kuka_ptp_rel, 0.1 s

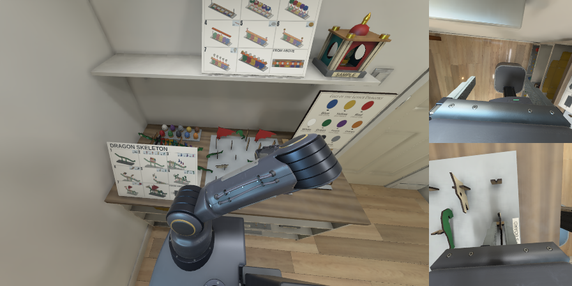R joints 5 -50 -115 112 -71 38 -80, -252 -442 47, -18 0 -98, 1 100 0, 16. L joints -15 12 2 98 -20 77 23, 408 176 323, 0 0 -100, 0 -100 0, 110. Torso joints 531. Base. Head -86 49. Camera -25 -78 761, 5 -65 -76, -100 -7 0

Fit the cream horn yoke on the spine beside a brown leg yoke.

R: GRIP(2.6)
